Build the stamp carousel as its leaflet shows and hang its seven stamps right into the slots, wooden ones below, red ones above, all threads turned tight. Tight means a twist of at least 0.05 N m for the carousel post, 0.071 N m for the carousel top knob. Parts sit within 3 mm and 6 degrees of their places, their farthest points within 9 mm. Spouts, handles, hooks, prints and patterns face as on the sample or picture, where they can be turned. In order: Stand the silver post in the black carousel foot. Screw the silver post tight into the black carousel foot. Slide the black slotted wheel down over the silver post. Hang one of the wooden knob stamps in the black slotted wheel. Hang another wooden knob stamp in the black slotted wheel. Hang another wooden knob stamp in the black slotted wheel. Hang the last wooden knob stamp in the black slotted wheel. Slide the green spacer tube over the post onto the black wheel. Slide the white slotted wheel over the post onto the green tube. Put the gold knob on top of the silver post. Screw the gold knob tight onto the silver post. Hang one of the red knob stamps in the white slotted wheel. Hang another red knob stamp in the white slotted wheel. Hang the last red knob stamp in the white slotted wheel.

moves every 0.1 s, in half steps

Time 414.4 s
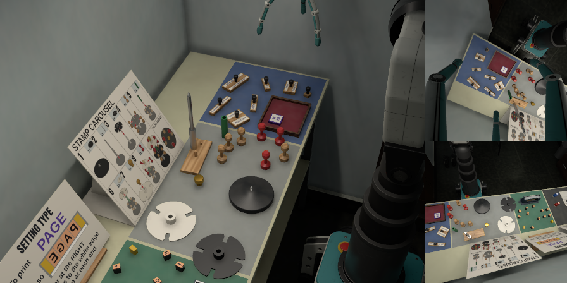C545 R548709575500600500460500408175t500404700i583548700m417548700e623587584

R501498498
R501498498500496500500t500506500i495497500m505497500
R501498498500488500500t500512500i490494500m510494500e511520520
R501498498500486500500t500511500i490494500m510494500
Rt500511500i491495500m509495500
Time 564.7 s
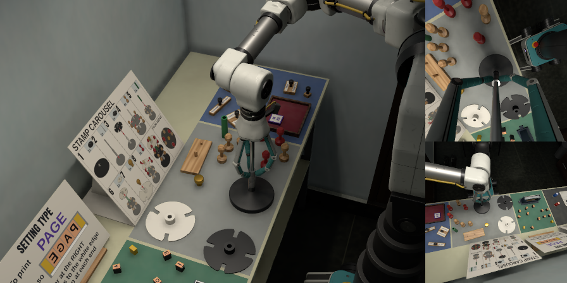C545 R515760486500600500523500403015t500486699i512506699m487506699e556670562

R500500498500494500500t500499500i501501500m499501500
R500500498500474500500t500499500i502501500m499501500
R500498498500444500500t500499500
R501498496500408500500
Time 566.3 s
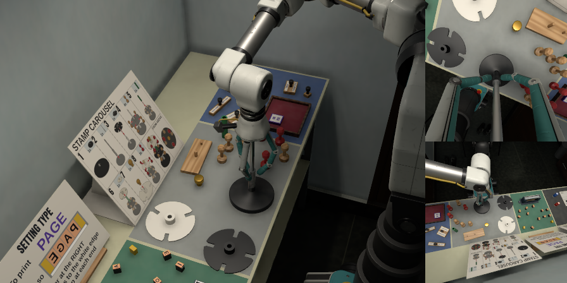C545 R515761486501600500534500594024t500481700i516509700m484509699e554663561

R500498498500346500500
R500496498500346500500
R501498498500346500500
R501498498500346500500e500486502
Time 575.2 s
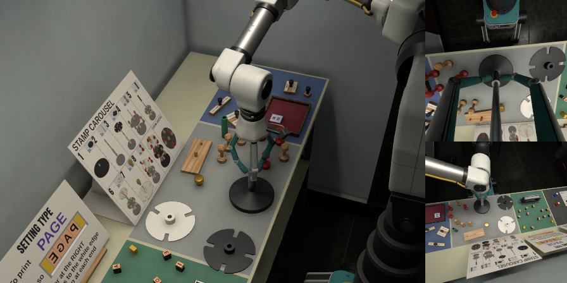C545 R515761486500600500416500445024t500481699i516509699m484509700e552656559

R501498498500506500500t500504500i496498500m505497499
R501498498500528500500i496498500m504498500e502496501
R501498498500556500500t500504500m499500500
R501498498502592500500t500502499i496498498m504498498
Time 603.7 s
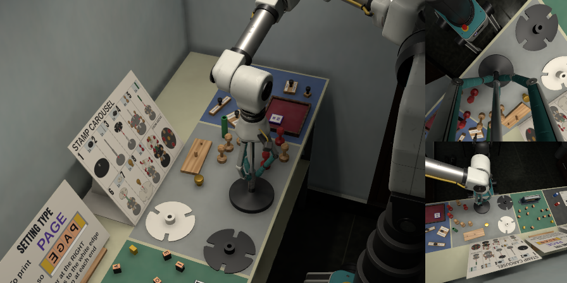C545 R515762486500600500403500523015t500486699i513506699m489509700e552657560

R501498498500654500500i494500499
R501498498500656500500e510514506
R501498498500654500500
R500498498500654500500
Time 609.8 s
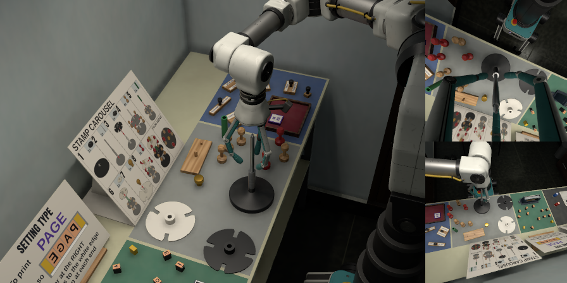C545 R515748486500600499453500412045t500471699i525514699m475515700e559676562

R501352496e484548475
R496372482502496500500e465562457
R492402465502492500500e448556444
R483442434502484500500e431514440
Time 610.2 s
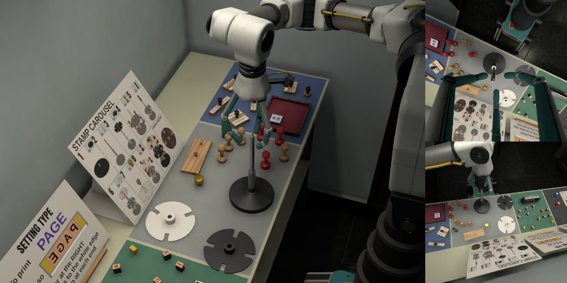C545 R514726483500600499455500411045t500471699i525514699m475515700e554684557

R473480410502476500500e424468448
R467522393502470500500e422440448
R461558386500464500500e428440447
R460590390500462500500t500502500e439474442
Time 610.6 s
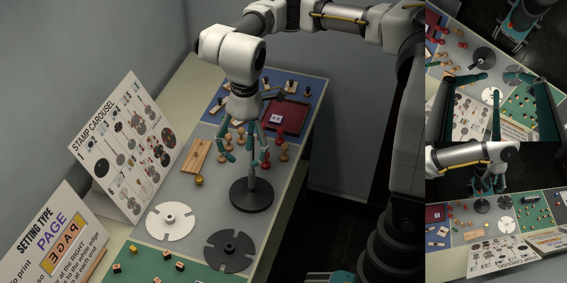C545 R509728469501600501468501405045t500471699i525514699m475515700e542678547

R464608399498460500500e451510438
R466618407499458502500
R467624413499456502500
R468628417499456502500
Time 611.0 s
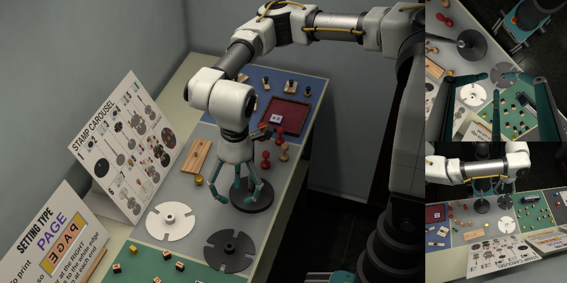C545 R504746454501600500490500401045t500471700i525514699m475515700e534681536

R472630422498456500500e482576432
R477626436498460500500
R484616448500468502500
R490592467500478502500
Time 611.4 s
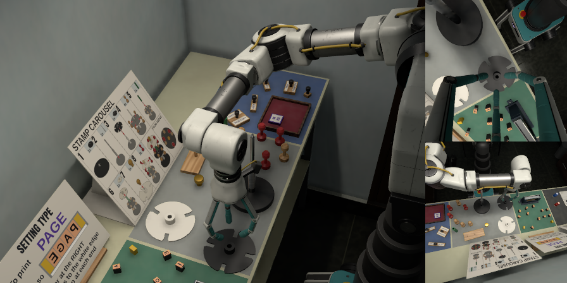C545 R500766443501600500512500401045t500471700i525514699m475515700e531691526

R495566481
R498538490
hold
R501506498
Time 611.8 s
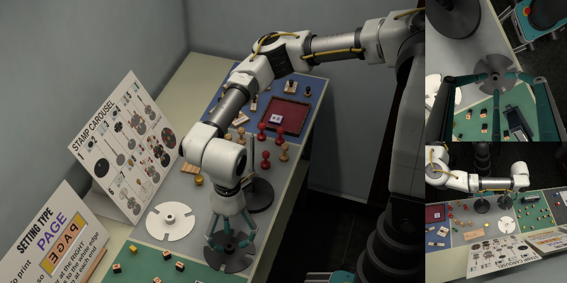C545 R499774441501600500517500401045t500471700i525514699m475515700e531695523

hold
hold
hold
R500504498t500505500i496498500m504497500
R500510498
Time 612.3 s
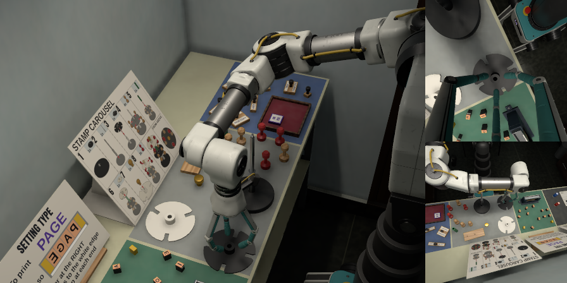C545 R499775441501600500517500401042t500473700i524514699m476514700e531696523

R498518500t500501500i499500500m501499500
R498524500t500505499i494497499m506496499
R500526500t500501500i499499500m501499500
R500522498500500502500
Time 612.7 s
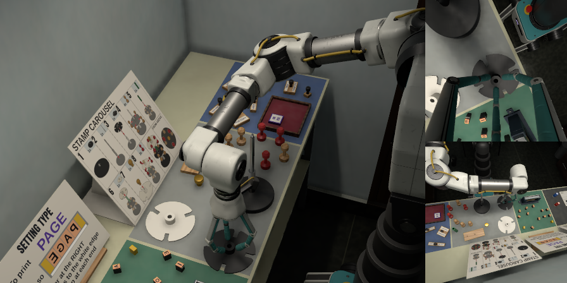C545 R499779441501600500517500401032t500478699i520511699m481511699e532697523

R500514498
Rm499501500
hold
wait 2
Rt500506500i496498500m505497500
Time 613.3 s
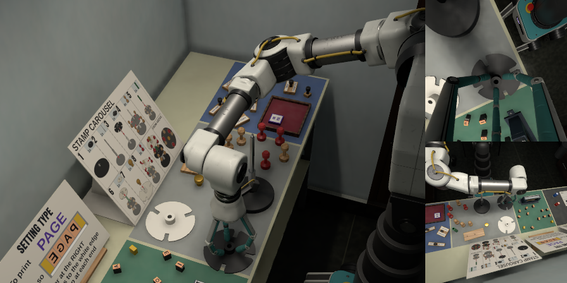C545 R498780441500600500517500401034t500477700i521512699m480512699e532698523

R501498498500502500500t500511500i491495500m510494500
Rt500503499i496498499m504497499
Rt500506498i491495497m508495497
Rt500510496i486492494m513492494
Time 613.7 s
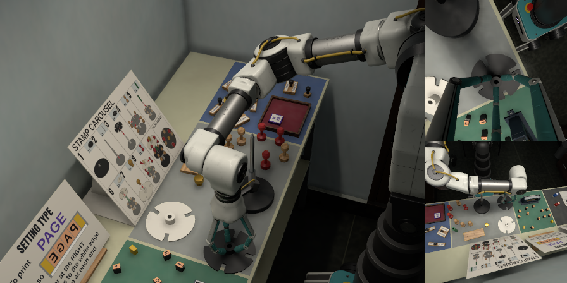C545 R499780441500600500516500401023t500482699i516509699m485508699e533698523

Rt500511496m514493495
R500490498i487492495
R500480498500498500500i487491495m514492495
R500458498t500510497
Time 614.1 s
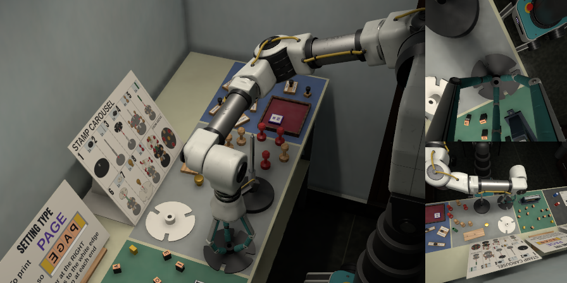C545 R498779441500600500516500401021t500484698i515509699m486509699e532698523

R502436500i486491495
R503402505
R508378515t500511496i485491494m515490494
R513360528
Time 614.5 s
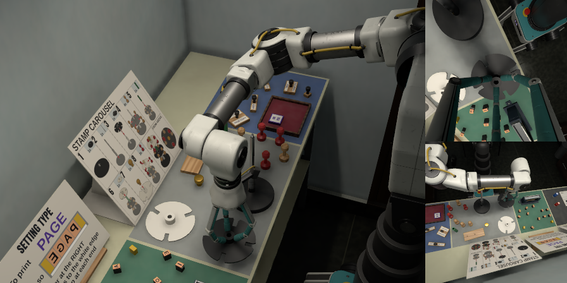C545 R499767442500600500517500401021t500483698i515509699m486509699e531692525

R520356541
R522354550
R526356558
R527358564500502498500e520420561
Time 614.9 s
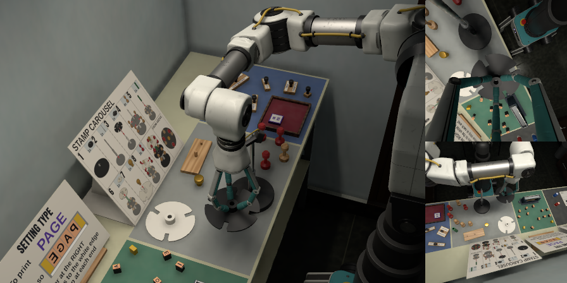C545 R501744450499600500517500401021t500483698i515509698m485508699e531681533

R530362569e526398566
R532366577502504500500e535390572
R536374584e552382580
R541388595e569400585
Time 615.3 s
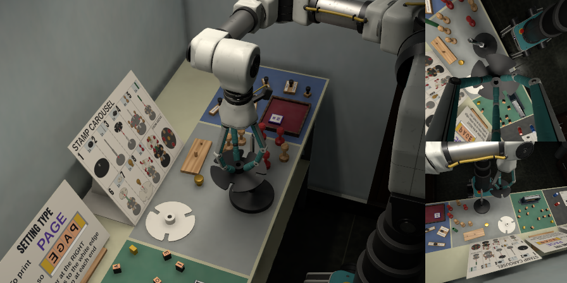C545 R506724462499600500515500401021t500483698i515509698m485508699e536665544

R545408607500502498500e586428589
R546442608500502498500
R540478602
R530510577t500511497i486490494
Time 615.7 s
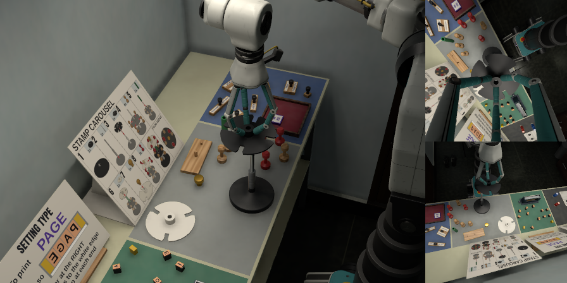C545 R512713479500600499514499401021t500483698i515509698m485508699e550656558

R520530551502502500500
R510534524
R504528509
hold
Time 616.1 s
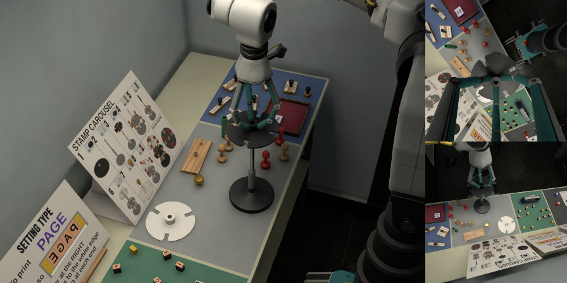C545 R515717486500600500513500401021t500483698i515508698m486508699e556659562

R501508498
R501502498
hold
hold
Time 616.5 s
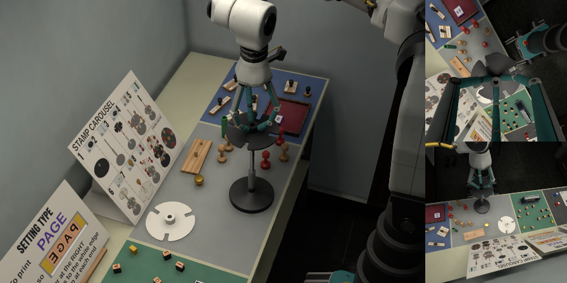C545 R515719486500600500513500401021t500483698i515508698m486508699e556660563

hold
R501500498
R501504498498502500500
R501512498
R501518498
R501522498
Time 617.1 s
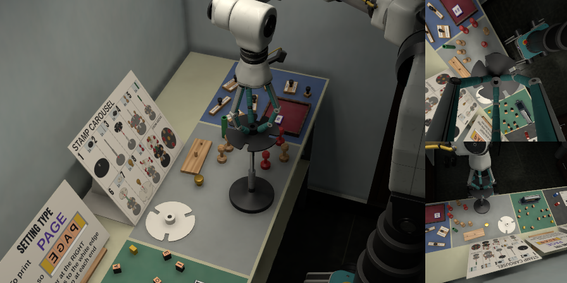C545 R515721486500600499513499401021t500483698i515508698m486508699e557661563

R501526496
R501524496
R501518498
R501510498
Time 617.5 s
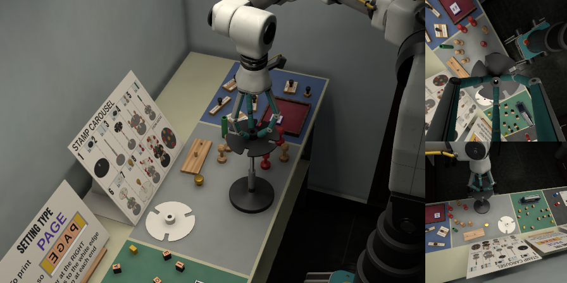C545 R515725486500600499512499401021t500483698i515508698m486508699e557663563

Rt500511497m514489494
hold
hold
hold
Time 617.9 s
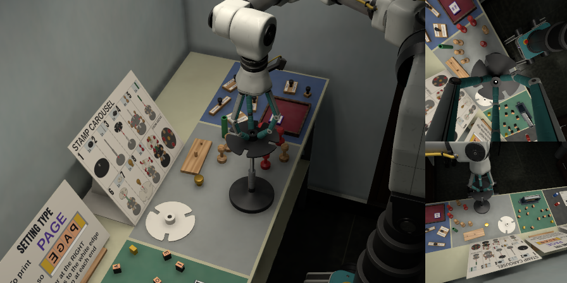C545 R515725486500600499512499401021t500483699i515508698m485507699e557664563

R501506498
R501518498i487491495m515491494
R501538498
R501560498
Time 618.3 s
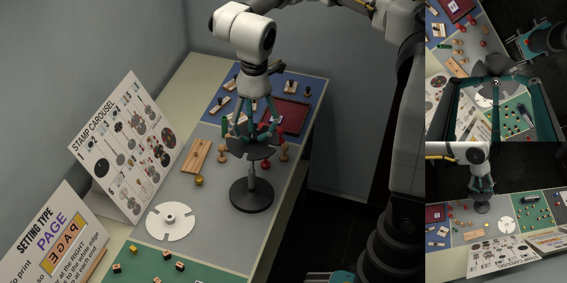C545 R515729486500600499512499401021t500483699i515508698m485507699e557665563

R501580498
R501592498
R501596498
R501594498
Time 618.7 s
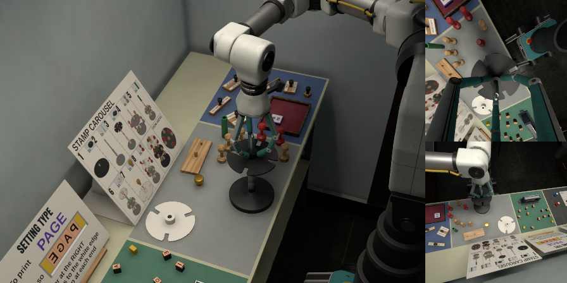C545 R515742486500600499512499401021t500483699i515508698m485507699e559672563

R501580498e513534501
R501562498
R501540498
R501524498
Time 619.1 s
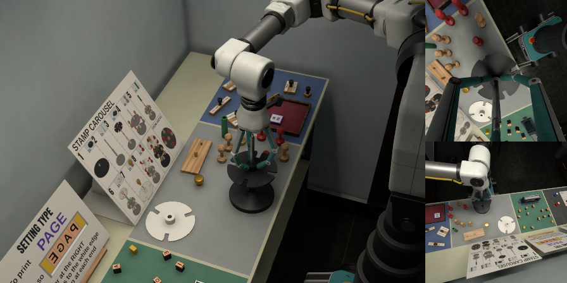C545 R515753486500600499512499401021t500483699i515508698m485507699e560677563

hold
hold
hold
hold
Rt500506498i493495498m508495497
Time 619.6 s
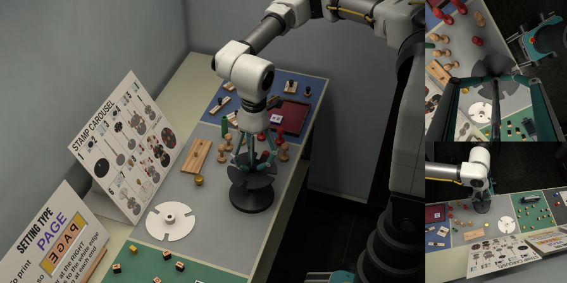C545 R515754486500600499512499401021t500483699i515508698m485507699e560678563

Rt500499500i500500501m500500501
Ri501500500m499500500
Rt500499500i501501500m499501500
Rt500498500i502501499m498501499
Rt500497500
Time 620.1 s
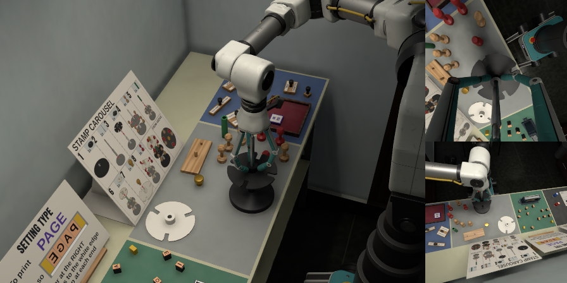C545 R515754486500600499512499401027t500480699i518510698m483509699e560678563

R501490498t500494500i505503500m494504500
R501478498i505503501
R501454498t500497501
R500428498
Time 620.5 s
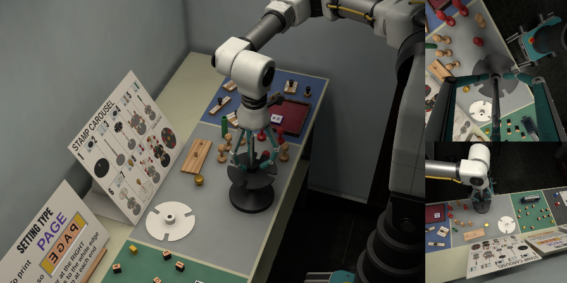C545 R515751486500600499512499401039t500474699i522512699m477513699e560677563

R500394498t500499500i501501500
R500370498
R500360502
R500366510500498500500
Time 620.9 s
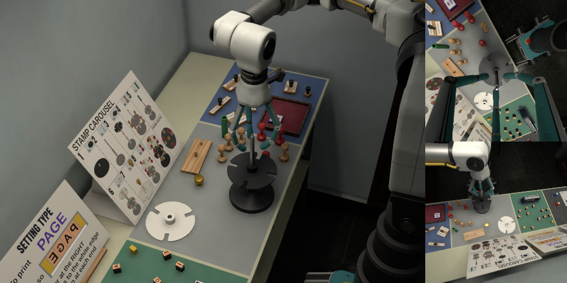C545 R515732486499600499512499401040t500473699i523513699m477513699e558668563

R503396530500494500500e525444521
R508432554500490500500
R524480579500482500500
R540522593502474500500
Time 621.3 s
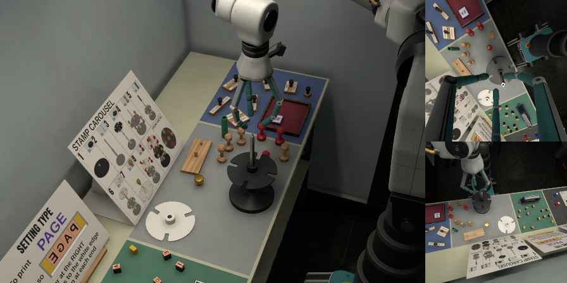C545 R516722495499600499519499402040t500473699i523513699m477513699e564661567

R558558597502468500500
R569582593502464500500
R578598580502462500500
R582608569502460500500
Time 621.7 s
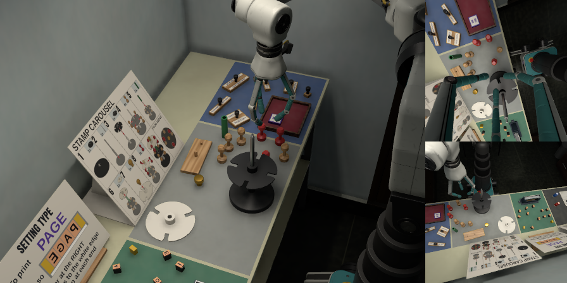C545 R526735510499600499537499407040t500473699i523513699m477513699e583666575

R581616559504458499500
R577620550504458499500
R562620539502460500500e585524505
R548614530502466500500e566520503
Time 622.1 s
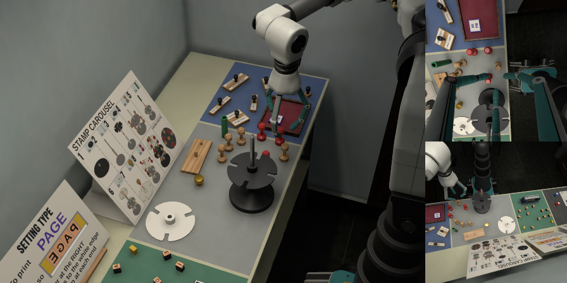C545 R537754518500600500557500418040t500473699i523513699m477513699e600671578

R531592517500476500500e539514499
R516566509500486500500e520514497
R507538503
hold
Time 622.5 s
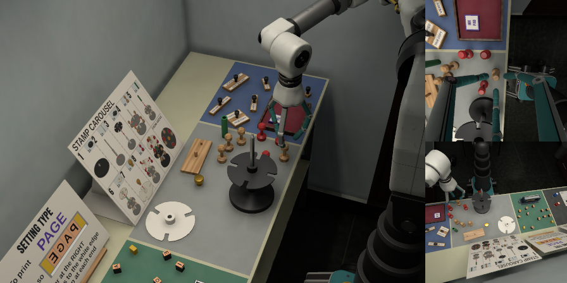C545 R540764520500600500563500423040t500473699i523513699m477513699e605674578

hold
hold
hold
R501504496t500502500i498499500m502500500
R501512496t500504500i496498500m503498500
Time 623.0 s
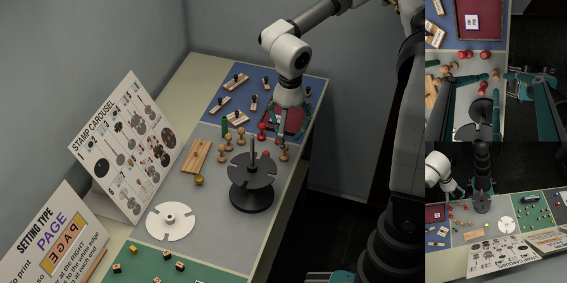C545 R540765520500600500563500423039t500474699i523513699m478513699e605674578

R499524496
R500532498502500500500i497498500m503498500
R500532498t500507499i492495498m509495498
R501526498t500501500i498499500m501500500
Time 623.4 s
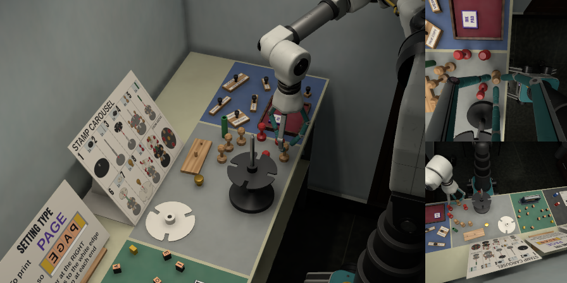C545 R540770520500600500563500423023t500481699i515509698m485508698e604676578

Ri502501501m498502501
Rt500497501
hold
R500500498
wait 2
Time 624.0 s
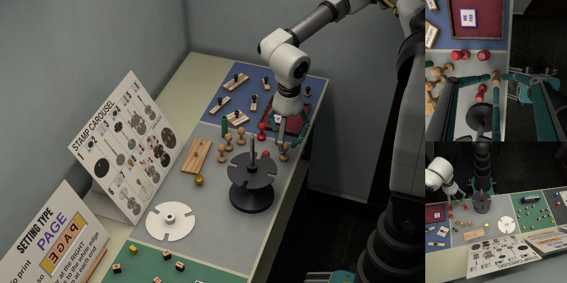C545 R540772520500600501563500423030t500478700i519510699m481511699e603677577

Rt500503500i498499500m502499500
Rt500509500i493496500m507496500
Rt500502499i498499499m502499499
Rt500506498i492496498m508495498
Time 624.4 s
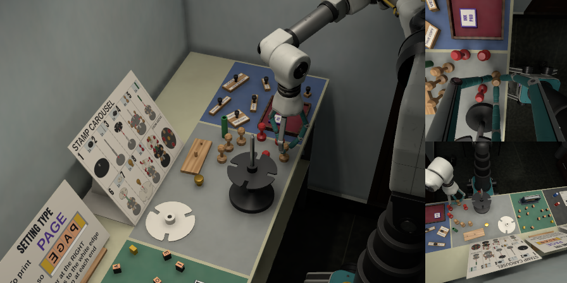C545 R540772520500600501563500423022t500483699i515508699m485509699e603677577

Rt500509497i487493496m512493496
R501496498t500511497i486492495m513492495
R501490498m513492495
R501480496
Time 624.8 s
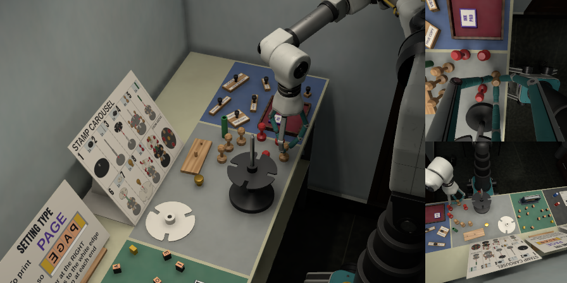C545 R540771520500600501563500423018t500485698i513507699m486508699e603677577

R501464496
R502448489500502500500m513493495
R508434463500512500500
R513426431500520500500
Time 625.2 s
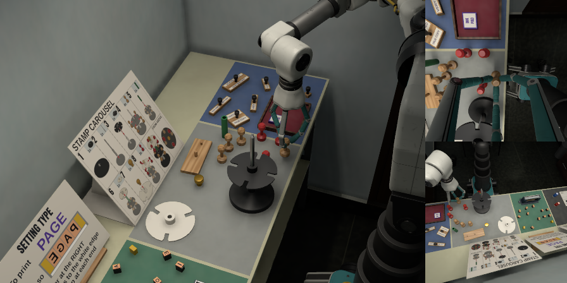C545 R540765519500600500562500422018t500485698i513507699m487508699e603675578

R519430397500530500500
R520440372500536500500e406512483
R518456356500538500500e376526469
R510470350500538500500e354536454
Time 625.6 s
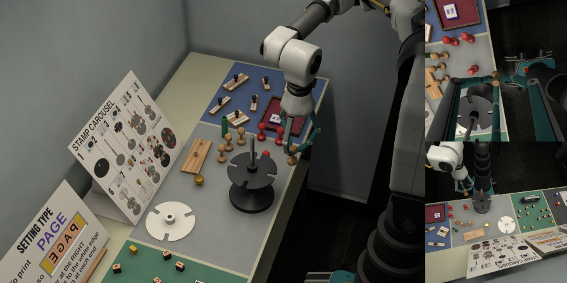C545 R543755498500600501546501411018t500485698i513507699m487508699e590677575

R493482356500536500500
R476488370500534500500
R461492404500526498500
R455496441500518498500
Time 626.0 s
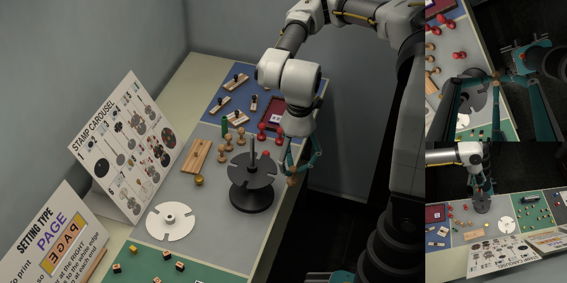C545 R540753479500600501530501405018t500485698i513507699m487508699e566684565

R461498472498512500500
R473498490
R485498497
hold
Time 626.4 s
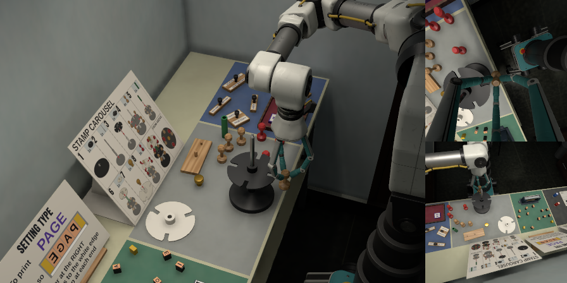C545 R535753478500600500526500403018t500485698i513507699m487508699e561685562

hold
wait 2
R494498499
R486498501
R474498504502500500500
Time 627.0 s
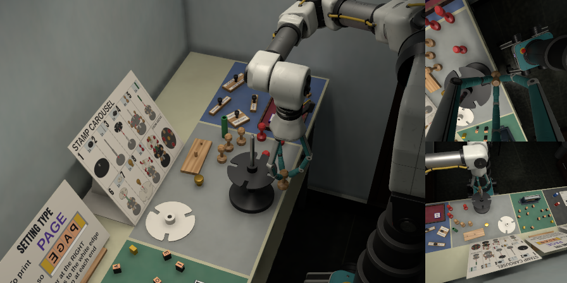C545 R534753478500600500526500404018t500485698i513507699m487508699e562685562

R467500508
R463502511
R464504513
R470506513
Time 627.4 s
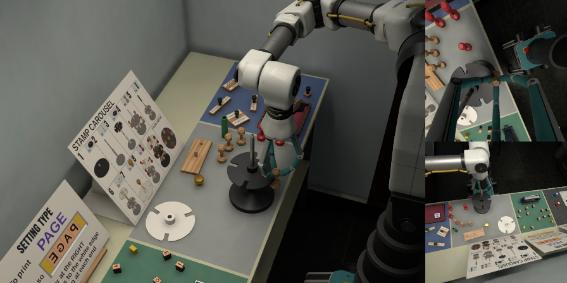C545 R529754479501600501526500404018t500485698i513507699m487508699e561684561

R478506511
R487506507
R495506503
hold
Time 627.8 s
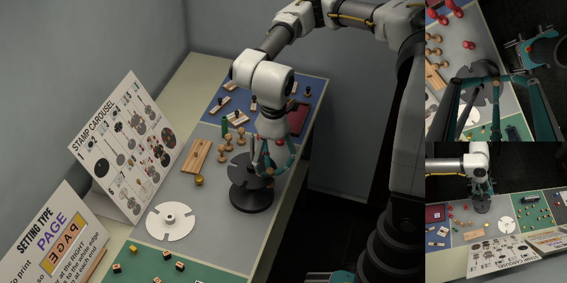C545 R526755481500600501526500404018t500485698i513507699m487508699e561684562

hold
hold
hold
R501498498500498500500t500504499i493497498m507496498
Rt500499500i500500501m500500501
